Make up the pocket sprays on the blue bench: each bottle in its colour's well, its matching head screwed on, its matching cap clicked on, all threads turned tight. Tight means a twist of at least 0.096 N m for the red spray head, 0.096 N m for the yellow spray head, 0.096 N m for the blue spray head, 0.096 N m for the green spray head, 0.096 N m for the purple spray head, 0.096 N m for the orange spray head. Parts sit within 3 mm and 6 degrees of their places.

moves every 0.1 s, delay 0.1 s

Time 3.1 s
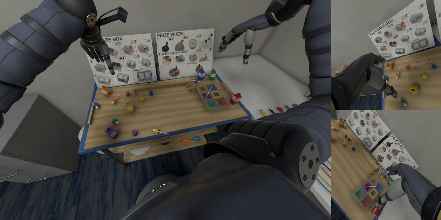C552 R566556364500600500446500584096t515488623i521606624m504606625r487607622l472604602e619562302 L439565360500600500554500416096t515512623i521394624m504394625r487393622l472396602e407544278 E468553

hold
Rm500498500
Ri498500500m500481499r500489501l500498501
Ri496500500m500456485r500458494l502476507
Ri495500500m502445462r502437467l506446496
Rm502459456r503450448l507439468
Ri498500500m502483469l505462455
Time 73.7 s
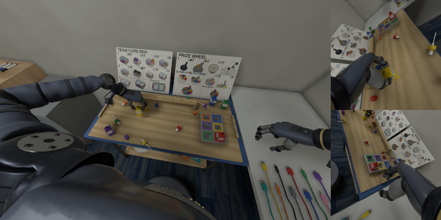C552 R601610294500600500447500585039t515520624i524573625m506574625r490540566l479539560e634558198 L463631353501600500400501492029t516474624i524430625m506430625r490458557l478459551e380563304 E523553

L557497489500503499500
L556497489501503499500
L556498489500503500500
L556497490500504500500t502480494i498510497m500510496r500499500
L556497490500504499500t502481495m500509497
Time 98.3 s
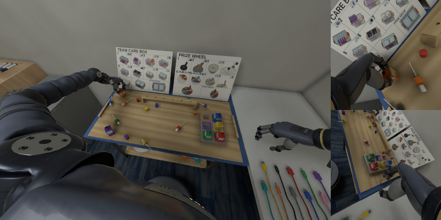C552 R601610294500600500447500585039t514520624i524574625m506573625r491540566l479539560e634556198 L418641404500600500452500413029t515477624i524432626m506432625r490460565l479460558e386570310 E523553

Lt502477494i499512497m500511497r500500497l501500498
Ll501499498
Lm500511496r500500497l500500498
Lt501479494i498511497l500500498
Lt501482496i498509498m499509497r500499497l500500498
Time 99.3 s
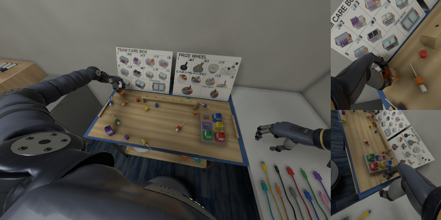C552 R601610294500600500447500585039t514520624i524574625m506573625r491540566l479539560e634556198 L418638404500600500451500413029t515477624i524433626m507433625r490459557l478459552e386568310 E523553

L522460492500498500500t501487497r499498499
L535470487500497500500t501485497m500507498
L547484483500497500500i499508498
L553494481500496500500t501484496
L556499480500496500500m499508497
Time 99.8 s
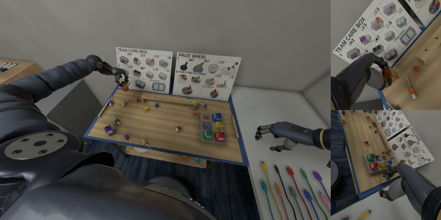C552 R601610294500600500447500585039t514520624i524574625m506573625r491540566l479539560e634556198 L432621399500600501454501411029t515477624i523433625m507433625r490457556l478458551e383563308 E523553

L556500480500496500500t501485496
L556500479499496499500e514509515
L556500479499496499500
R500500500 L556500480500497500500t502482496i499509498
L557501479500497500500t502481496m500509497
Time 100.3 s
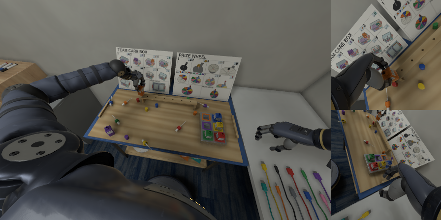C552 R601610294500600500447500585039t514520624i524574625m506573625r491540566l479539560e634556198 L462621388500600501461501408029t515477624i523433625m506433625r490457556l478458551e389568314 E523553

L557500479500496500500t502481495
L557500479500496500500e536516524
L556500480500496500500t501483496m500508497
L556500480500497500500
L557500479500497500500t501485497i499508498
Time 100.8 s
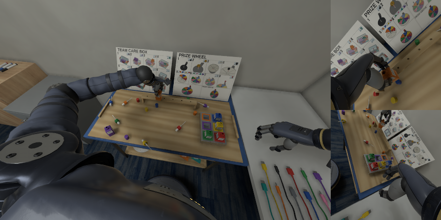C552 R601610294500600500447500585039t514520624i524574625m506573625r491540566l479539560e634556198 L492621377500600501467501405029t515476624i523433626m506433625r490457556l478458551e407577327 E523553

L556500479500496500500m500507498
L556500479500496500500t501486497e554510515
L556500480500496500500e556507512
L556499480500496500500i500507498e558506508
L556500479500497500500t501487497e559504504
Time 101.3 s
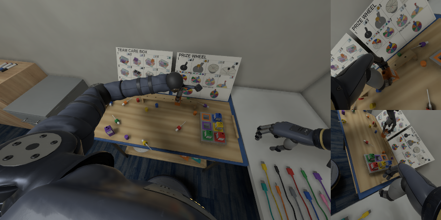C552 R601610294500600500447500585039t514520624i524574625m506573625r491540566l479539560e634556198 L522621366500600501474501403029t515477624i523433626m507433625r490457556l478458551e435584335 E523553

L556500479501497500500m499506498
L556500479501496500500
L555500479500496500500
L553501480500497500500t501486497m500507498
L542509485500498500500
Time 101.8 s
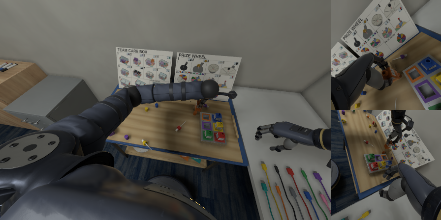C552 R601610294500600500447500585039t514520624i524574625m506573625r491540566l479539560e634556198 L552621355500600501481501402029t515477624i524433625m506433625r490457556l478458551e467586334 E523553

L526521490t501485497e524504489
L511524496t501486497
L502519499
L499511500
L499505500
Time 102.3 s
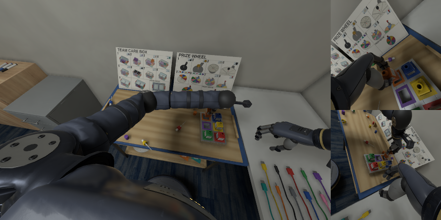C552 R601610294500600500447500585039t514520624i524574625m506573625r491540566l479539560e634556198 L565630351499600501483501402029t515477624i524433625m507433626r490457556l478458551e480588329 E523553

hold
L500500500
hold
hold
L499505500500498501500
L499511499500497501500
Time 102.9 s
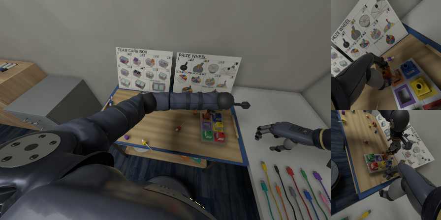C552 R601610294500600500447500585039t514520624i524574625m506573625r491540566l479539560e634556198 L565631351499600501483501401029t515477624i524433625m507433626r490457556l478458551e479589328 E523553

L499515499500498501500
L500516499
L500515500t502487497
L500511500
L500506500
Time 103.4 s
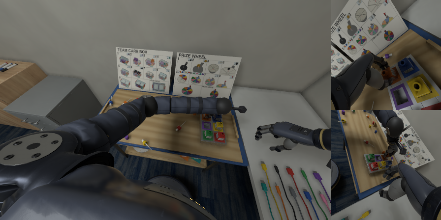C552 R601610294500600500447500585039t514520624i524574625m506573625r491540566l479539560e634556198 L564639351498600501485501401029t515477624i524433625m507433626r490457556l478458551e480592326 E523553

hold
Lt502485497
L500500500
hold
hold
hold
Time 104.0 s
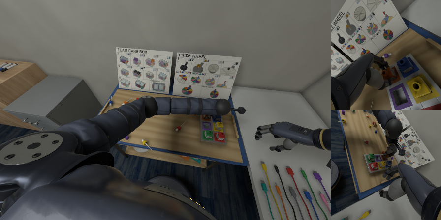C552 R601610294500600500447500585039t514520624i524574625m506573625r491540566l479539560e634556198 L565640351498600501485501401029t516477624i524433625m507433626r490457556l478458551e480592326 E523553

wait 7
Lt501493499i499503500m500503499
L500499500t499500500i500501500m500501500
Lt500501500i500499500m500498500
L500498500t500502500i500497500m500497500
L500488500t500503500i500496500m500496500
L497477499500501500500t500503500i500496500m500497500
L485475497501506500500t500501500i500496500m500496500r500501502l500501501e482490513
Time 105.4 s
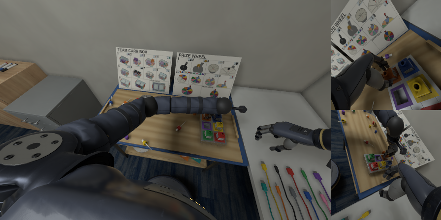C552 R601610294500600500447500585039t514520624i524574625m506573625r491540566l479539560e634556198 L565636351498600501485501401037t515481625i524429626m507429626r490457556l478458551e480592326 E523553

L472481494502513500500t500501500i500496500m500496500r500502506l500501503e464493517
L456489493502519501500t500503500i500494500m500494500r500501504l500501503e444497518
L445496491503524501500r501503504l501502506e429499515
L440499489503527501500r501502504l501501503e420495510
L440499487503528501500l500500503
